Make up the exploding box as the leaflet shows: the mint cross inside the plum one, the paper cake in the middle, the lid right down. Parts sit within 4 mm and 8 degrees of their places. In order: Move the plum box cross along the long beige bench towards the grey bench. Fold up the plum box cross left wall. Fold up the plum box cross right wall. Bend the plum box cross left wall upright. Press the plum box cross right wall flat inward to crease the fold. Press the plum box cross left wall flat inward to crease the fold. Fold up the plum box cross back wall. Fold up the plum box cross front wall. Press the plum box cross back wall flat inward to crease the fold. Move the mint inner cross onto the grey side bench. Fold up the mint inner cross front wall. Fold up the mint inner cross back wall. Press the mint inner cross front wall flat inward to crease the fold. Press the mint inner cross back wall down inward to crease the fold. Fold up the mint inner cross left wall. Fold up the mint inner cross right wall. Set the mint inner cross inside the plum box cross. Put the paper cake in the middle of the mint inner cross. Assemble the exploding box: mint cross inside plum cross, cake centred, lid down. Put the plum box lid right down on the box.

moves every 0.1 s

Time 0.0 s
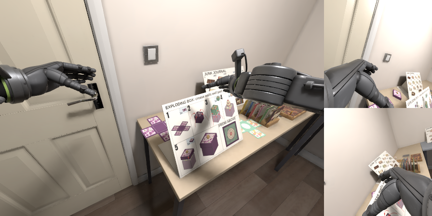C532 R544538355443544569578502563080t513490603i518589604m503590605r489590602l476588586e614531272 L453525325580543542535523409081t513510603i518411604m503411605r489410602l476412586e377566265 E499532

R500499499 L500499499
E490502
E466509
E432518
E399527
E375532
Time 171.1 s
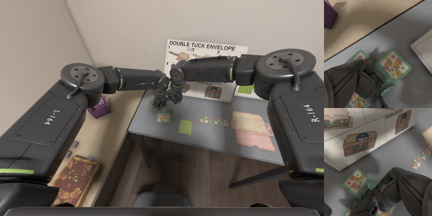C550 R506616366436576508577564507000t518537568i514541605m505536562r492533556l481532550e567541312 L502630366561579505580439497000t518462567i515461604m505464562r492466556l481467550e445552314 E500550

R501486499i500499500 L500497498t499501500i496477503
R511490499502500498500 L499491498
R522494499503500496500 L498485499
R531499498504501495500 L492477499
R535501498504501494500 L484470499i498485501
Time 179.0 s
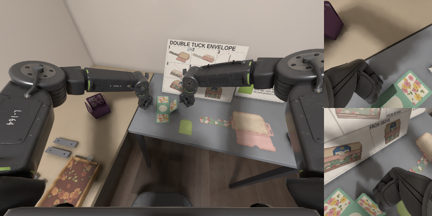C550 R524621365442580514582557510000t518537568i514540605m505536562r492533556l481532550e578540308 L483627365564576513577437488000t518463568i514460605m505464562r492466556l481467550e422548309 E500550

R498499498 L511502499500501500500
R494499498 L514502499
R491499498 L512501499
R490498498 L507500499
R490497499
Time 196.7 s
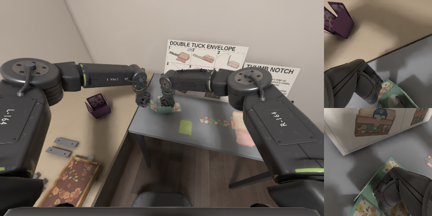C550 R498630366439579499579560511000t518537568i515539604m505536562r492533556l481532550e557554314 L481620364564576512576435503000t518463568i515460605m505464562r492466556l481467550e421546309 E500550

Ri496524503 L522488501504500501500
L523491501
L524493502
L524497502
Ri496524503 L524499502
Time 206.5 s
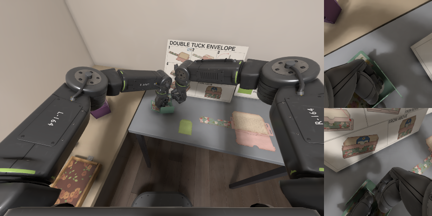C550 R511617366435576502576564514000t518537567i515537604m505536562r492533556l481532550e572545311 L504630367560579511579439505000t518463568i515461604m505464562r492466556l481467550e447554314 E500550

R493493499
R496489499 L499502498i496476503
R500486500 L499500499
R503487500 L499495499
R505491500500500499500i499501500 L499489498t499499500
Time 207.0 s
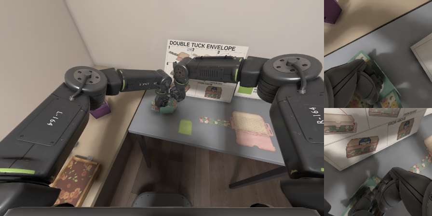C550 R510614366435576502576564514000t518537567i515538604m505536562r492533556l481532550e572543311 L504629366560579511579439505000t518463568i514458605m505464562r492466556l481467550e447553313 E500550

R506496500i499503501 L492482497
R506499500499500498500 L480475496
R505499499i500501500 L464470495499501500500i498490500
R505499499499500498500i500501500 L450467493499501499500i501508499
R505499499 L440473493498501497500i502515498
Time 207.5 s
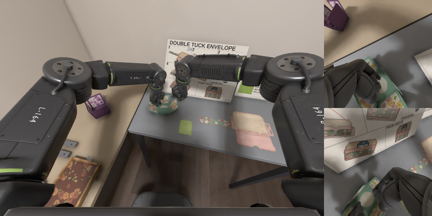C550 R512613366437577501577563513000t518537567i515538604m505536562r492533556l481532550e573543310 L496620365560580510580440505000t517462567i512443608m505464562r492466556l481467550e437547312 E500550

R505500499499500498500 L433486493497501494500i502515497
R505500499498500498500i500501500 L437504493497501493500i502510498
R505501500498500498500e496500501 L450523494
R502501500498500498500e494499501 L468533496
R497503499498500498500i500501500 L484534497
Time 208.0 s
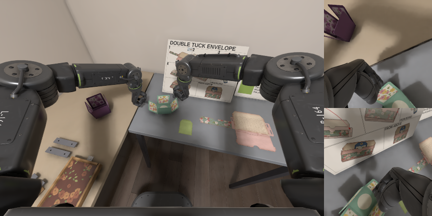C550 R515613366439579499578561512000t518537567i515538604m505536562r492533556l481532550e573543310 L475622363565575507575434506000t517462567i515460605m505464562r492466556l481467550e417547307 E500550

R488505498 L495526498
R479506497
R472512496i500501500
R469520496 L500502499
R471527496
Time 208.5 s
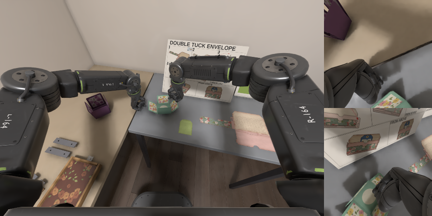C550 R507617366440580498579560511000t518537567i515538604m505536562r492533556l481532550e566545312 L473628363565575507575434506000t517462567i515460605m505464562r492466556l481467550e417551308 E500550

R476530497
R483528497
R490524498
R495520498e489511501
R498517498
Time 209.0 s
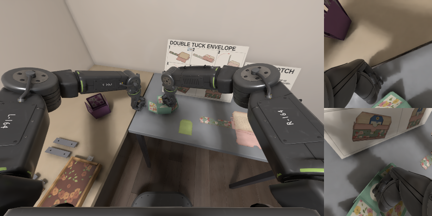C550 R500627365440580498579560511000t518537567i515538604m505536562r492533556l481532550e559552313 L474629363565576507575434506000t517462567i515460605m505464562r492466556l481467550e417551307 E500550

R499513498
R500509499
R501504499
Ri499502501
Ri499503501
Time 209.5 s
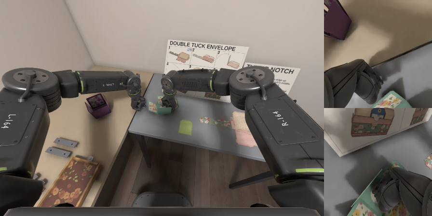C550 R500631365439580498579560511000t518537568i515536603m505536562r492533556l481532550e558553314 L473629363565576507575434506000t517462567i515460605m505464562r492466556l481467550e417551308 E500550

hold
Ri499504501
Ri499505502
L503494499
Ri499506502 L508484498500501500500
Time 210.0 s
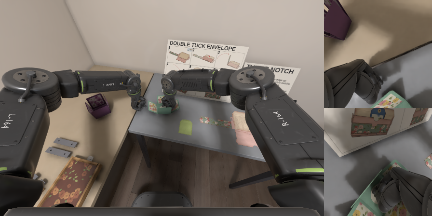C550 R500631365439580499579560511000t518537568i515536603m505536562r492533556l481532550e558553314 L474628363565576507575434506000t517462567i515460605m505464562r492466556l481467550e417551308 E500550

Ri498508502 L512480498
L513484498
L512489499501500500500
Ri498508503 L510493500503500501500
Ri498509503 L510492500504500501500e507492502
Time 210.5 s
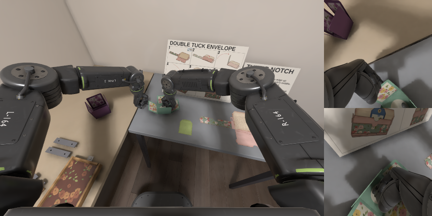C550 R500631365439580499579560511000t518537568i515536603m505536562r492533556l481532550e558553314 L478623363565576508576435504000t517462567i515460605m505464562r492466556l481467550e419548308 E500550

L512489500505500501500
Ri498512503 L514487500504500501500
Ri497514504 L516487500504500501500
L518489500503500501500
L519491500503500501500
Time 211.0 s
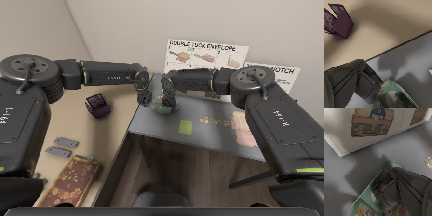C550 R500630365439579499579560511000t518537567i515537603m505536562r492533556l481532550e558553314 L484618363564576512577436501000t517462567i515460605m505464562r492466556l481467550e422544309 E500550

Ri497514504 L520493500
Ri497515504 L520494500
Ri497516504 L521497501501500500500
L521499501
Ri497517504 L518500501
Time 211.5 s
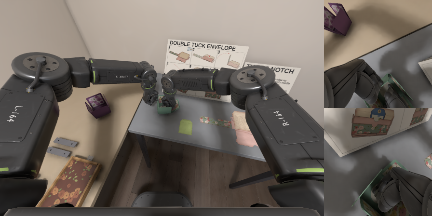C550 R500630365439579499579561511000t518537567i515537604m505536562r492533556l481532550e558553314 L492617364563576513577436500000t517462567i515460605m505464562r492466556l481467550e428544311 E500550

L513500500
L508497500
Ri497518504 L506493500
R501501499 L504489499
R501498499i497519504 L500486499
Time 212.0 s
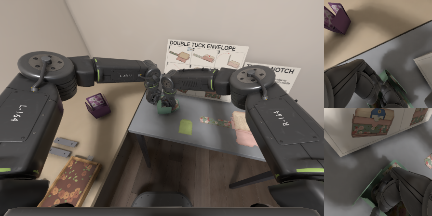C550 R500630365439579499579561511000t518537567i515538604m505536562r492533556l481532550e558553314 L495615364563576513577436500000t517462567i515460605m505464562r492466556l481467550e431543312 E500550

R501493499 L492488498501500501500
R501487498i497519504 L482492498502500503500
R504480498i497516503 L473497497503500505500
R510473498500501500500i498513502 L467501496504499506500
R521468498501501499500i499505500 L465504496504499506500
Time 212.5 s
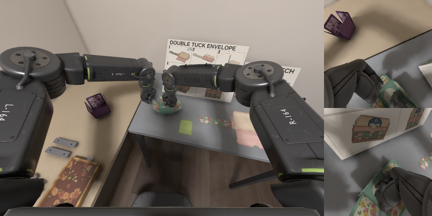C550 R501623365439580499579560510000t518538567i512557608m505536562r492533556l481532550e560550313 L486613363560579516580440498000t517462567i515460605m505464562r492466556l481467550e426540310 E500550

R534468499503501499500i501491499e530477494 L465508496504499505500
R545474500505501499500i502487498e539479490 L469512496503499504500
R553482501507501499500i502488498e544483487 L476515496
R557491502508501498500e543489486 L484513497
R556499502508500498500i501494498e540493485 L491509498500500501500
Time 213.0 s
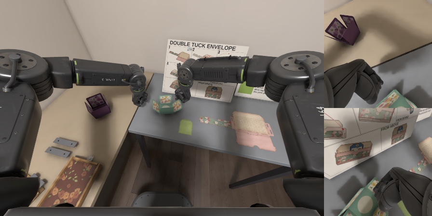C550 R519616366441580506580558514000t518538567i514544606m505536562r492533556l481532550e575542310 L476618362556580519582443497000t517462567i515460605m505464562r492466556l481467550e419540307 E500550

R547507501506500498500
R535513500
R521514500
R510511499i500499500
hold
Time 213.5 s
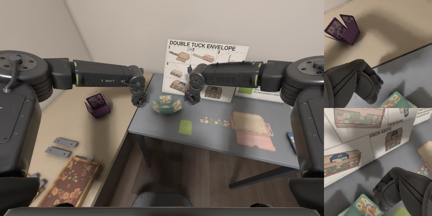C550 R530620367442581509581556517000t518538567i515540604m505536562r492533556l481532550e583542306 L475619362556581519583444497000t517462567i515460605m505464562r492466556l481467550e418541307 E500550

Ri500499500
Ri500501500
R500499499 L500499499
hold
R498502499 L505501499
R494508497i500501500 L514505499
R491510496 L520506499
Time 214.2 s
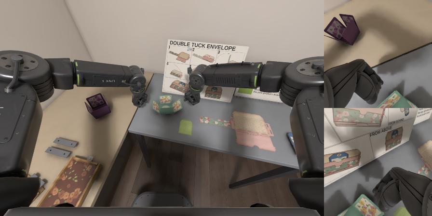C550 R530621367442581509581556516000t518537567i515538604m505536562r492533556l481532550e583543306 L477619362556581519583444497000t517462567i515460605m505464562r492466556l481467550e419541308 E500550

R489507496i500501500 L520505499
R488502497i500501500 L516501499
R489498498 L512499499
R489496498i500501500 L510497499
R490493498 L510496500e510497502
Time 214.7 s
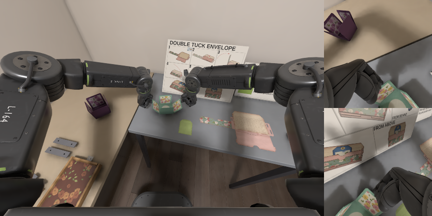C550 R526622366442581509581556516000t518537567i515538604m505536562r492533556l481532550e581544308 L483620362556581519583444497000t517462567i515460605m505464562r492466556l481467550e424542310 E500550

R489490498 L510494500
R488489498i499502501 L510494500
R487490498 L510494499
R486491498 L510494500
R486492498 L510495500
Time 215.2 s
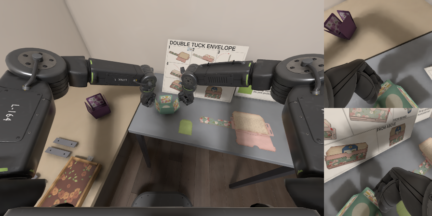C550 R521619365442581509581556516000t518537567i515539604m505536562r492533556l481532550e578542308 L487618363556581519583444497000t517462567i515460605m505464562r492466556l481467550e428541310 E500550

R485493498 L511496500
R485495498e488498504 L511497500
R484496498e487498504 L511497499
R488497498e490498503 L512498500
R493498498 L514500500
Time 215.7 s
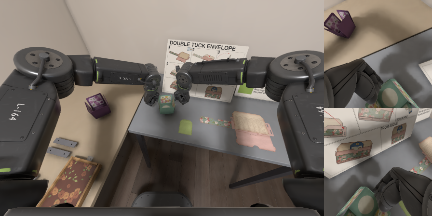C550 R516617365442581509581556516000t518537567i515539604m505536562r492533556l481532550e574541310 L491617363556581519583444497000t517462567i515460605m505464562r492466556l481467550e431541311 E500550

R500499499 L516502500
R504500499 L517505499
R505500499 L516506500
R505500499 L515507500
R505500499 L513508500
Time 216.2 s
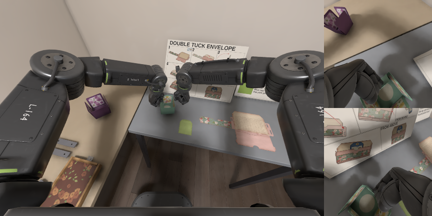C550 R516618365442581509581556516000t518537567i515540604m505536562r492533556l481532550e575541309 L497619364556581519583444497000t517462567i515460605m505464562r492466556l481467550e437543312 E500550

R505500499 L513509500
R506501500 L511510500
R508502500 L510511500
R510503500 L509511499
R511504500 L507512499
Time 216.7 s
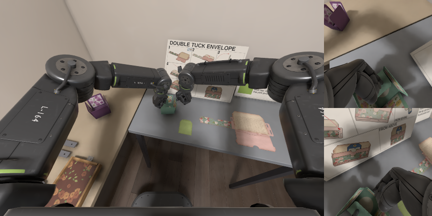C550 R519618365442581509581556517000t518537567i515540604m505536562r492533556l481532550e576542309 L502623364556581519583444497000t517462567i515460605m505464562r492466556l481467550e442546313 E500550

R511504499 L506513499
R510505499 L504513499
R507504499 L503511499
L501507499
hold
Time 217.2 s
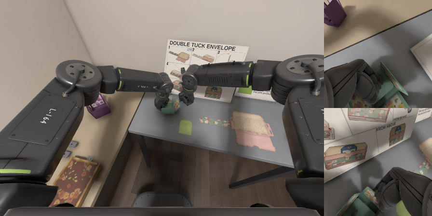C550 R522620365442581509581556516000t518537567i515540604m505536562r492533556l481532550e579543308 L504628364556581519583444497000t517462567i515460604m505464562r492466556l481467550e444550313 E500550

hold
R500499499
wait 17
L499499498
hold
hold
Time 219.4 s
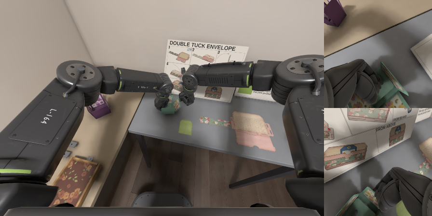C550 R523620365442581509581556516000t518537567i515540604m505536562r492533556l481532550e579543308 L504628364556581519583444497000t517462567i515460604m505464562r492466556l481467550e444550313 E500550

hold
L502496499500501500500
R500500499500501500500 L504493500
L501488500
L496485499
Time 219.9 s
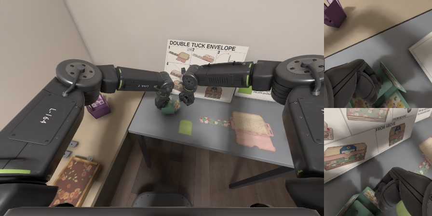C550 R523620366442581510581556516000t518537567i515540604m505536562r492533556l481532550e579543308 L504626364556581518583444496000t517462567i515460604m505464562r492466556l481467550e444549313 E500550

L489484498
R500499498 L484485498
R506501499 L480487498
R512502499 L477489497
R516503500 L474494497500501498500
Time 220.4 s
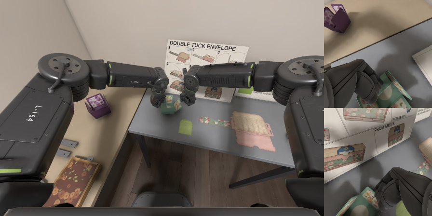C550 R525621366442581510581556516000t518537567i515540604m505536562r492533556l481532550e580543308 L498621364556581518582444496000t517462567i515460604m505464562r492466556l481467550e438545313 E500550

R515501500 L473499497500501496500
R513500500 L475507497500501495500
R510499500 L479513498501501494500
R507499499 L485516498501501495500
L491516498501501495500
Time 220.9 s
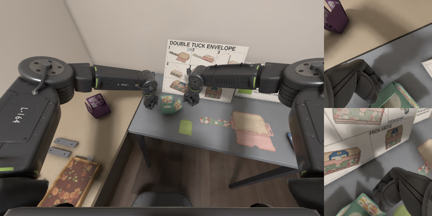C550 R530621366442581510581556516000t518537567i515540604m505536562r492533556l481532550e583544306 L490625363562577518578438495000t517462567i515460604m505464562r492466556l481467550e428546311 E500550

L496511498
L498506499
L499502499
hold
hold
hold
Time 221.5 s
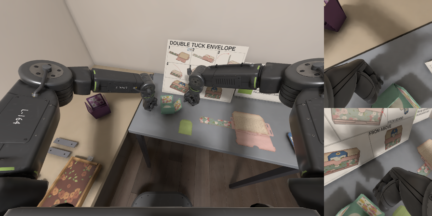C550 R530621366442581510581556516000t518537567i515540604m505536562r492533556l481532550e584544306 L489627363563575518577437494000t517462567i515460604m505464562r492466556l481467550e426548311 E500550

R497499499 L505501499
R495499499e494497502 L510502500
R491499498 L512502500
R490498498 L511501500
R489498498
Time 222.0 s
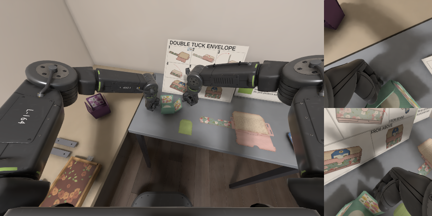C550 R527621366442581510581556516000t518537567i515540604m505536562r492533556l481532550e582542307 L493627363563575518577437494000t517462567i515460604m505464562r492466556l481467550e429549311 E500550

R489497498
R489496498 L501499499500500500500
R490494498
R490493498
R489493498
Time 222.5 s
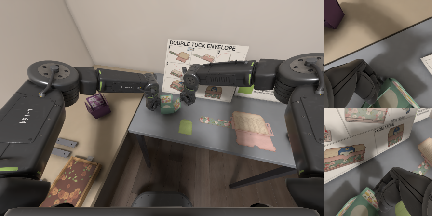C550 R524619365442581510581556516000t518537567i515540604m505536562r492533556l481532550e580542308 L493627363563575518577437494000t517462567i515460605m505464562r492466556l481467550e430549311 E500550

R489494498
R488495499
R489495499
R488496498
R488497498
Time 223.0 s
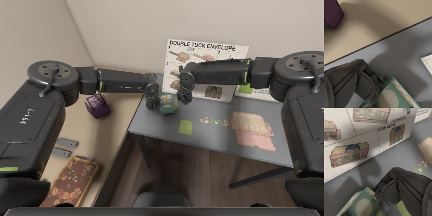C550 R519617365442581510581556516000t518537567i515540604m505536562r492533556l481532550e577541309 L493627363563575518577437494000t517462567i515460605m505464562r492466556l481467550e430549311 E500550

R488497498
R486499498
R485501498
R483504498
R484505498
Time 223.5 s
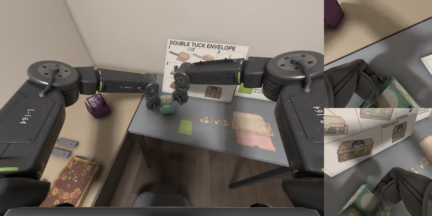C550 R514618365442581510581556516000t518537567i515540604m505536562r492533556l481532550e573542310 L493627363563575518577437494000t517462567i515460605m505464562r492466556l481467550e430549311 E500550

R484507498
R485508498
R486509498
R487509498
R489510498e488505503
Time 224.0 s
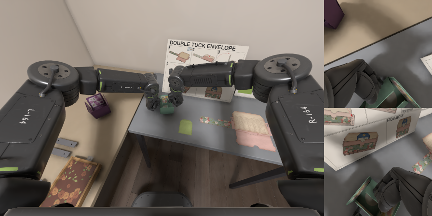C550 R508621364442581510581556516000t518537567i515540604m505536562r492533556l481532550e569544311 L493627363563575518577437494000t517462567i515460605m505464562r492466556l481467550e430549311 E500550

R490511498
R492512498
R493512498
R495513498
R496512499
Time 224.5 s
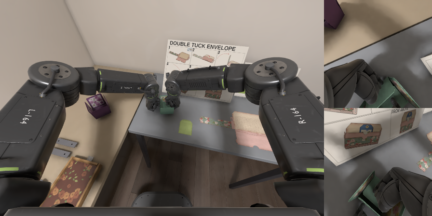C550 R505627364442581509581556516000t518537567i515539604m505536562r492533556l481532550e565547312 L493628363563575518577437494000t517462567i515460605m505464562r492466556l481467550e430549311 E500550

R498509499
hold
hold
hold
hold
hold
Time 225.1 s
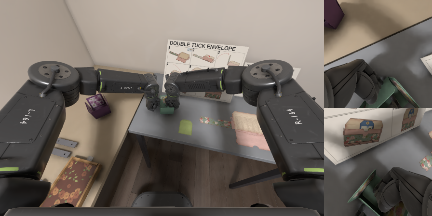C550 R505628364442581510581556516000t518537567i515539604m505536562r492533556l481532550e564548313 L493628363563575518577437494000t517462567i515460605m505464562r492466556l481467550e430549311 E500550

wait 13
R498497499
R497493498 L500499498
R500488499
R504485499
R510484500
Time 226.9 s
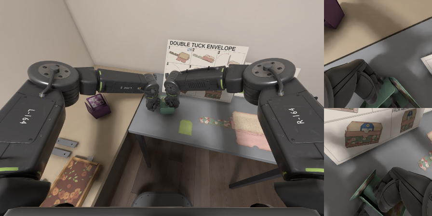C550 R505626364442581510581556516000t518537567i515539604m505536562r492533556l481532550e565547312 L493628363563575518577437494000t517462567i515460605m505464562r492466556l481467550e430549311 E500550

R515484500 L499499499
R520487500 L494497499500499501500
R523489500 L490493498500499502500
R526494501500499502500e520495494 L488486498500499504500
R526497501500499503500 L490479498500499505500e499484499
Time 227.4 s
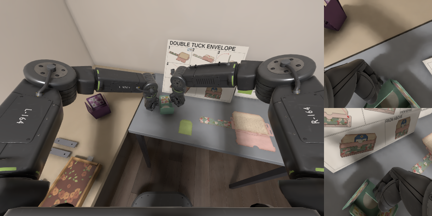C550 R512621365442581510581557516000t518537567i515539604m505536562r492533556l481532550e571544311 L491626363562576518578438495000t517462567i515460605m505464562r492466556l481467550e428548311 E500550

R523495500500500502500 L494476498499499506500
R517491500500500499500 L497476499499499506500
R511491499 L499483498
hold
L499496499500500501500
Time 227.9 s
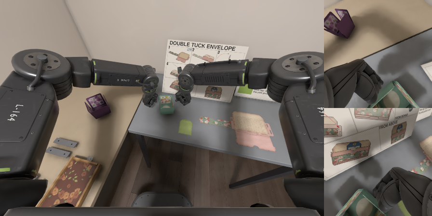C550 R518619365441580509581557516000t518537567i515539604m505536562r492533556l481532550e576542309 L489619363556580518582443496000t517462567i515460605m505464562r492466556l481467550e429542311 E500550

hold
hold
E508500
E532500
E564500
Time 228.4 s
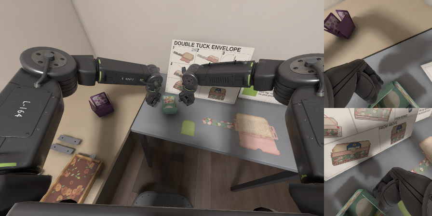C550 R526619364442581513582557511000t518537567i515539604m505536562r492533556l481532550e580542304 L497619363557581515582443491000t517462567i515460605m505464562r492466556l481467550e434542315 E504550

E592500
E602500
E590500
E560500
hold
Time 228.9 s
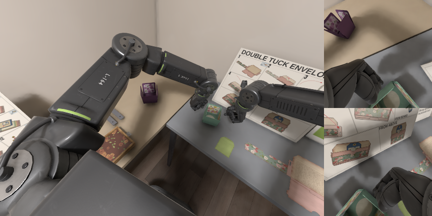C550 R579619340453581536579557476000t518537567i515539604m505536562r492533556l481532550e603542263 L552619352558581489571443457000t517462567i515460605m505464562r492466556l481467550e475542334 E529550

hold
hold
hold
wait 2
R499484499 L499483499
R500468498500500499500 L500466499501501500500
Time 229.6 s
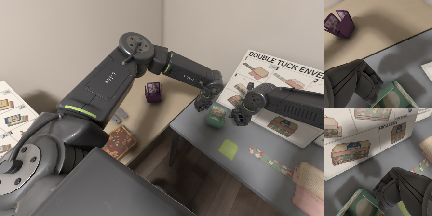C550 R582618338454581537578557474000t518537567i515539604m505536562r492533556l481532550e604541260 L555618350558581488570443456000t517462567i515460605m505464562r492466556l481467550e477541335 E530550

R505454491501497497500 L502451497502505501500
R509450482501493495500 L505447495505512502500
R513459475501482488500 L509458493510524504500
R515472472502471481500e511475474 L513473491515535506500
R517485469502463475500 L515487490519544508500
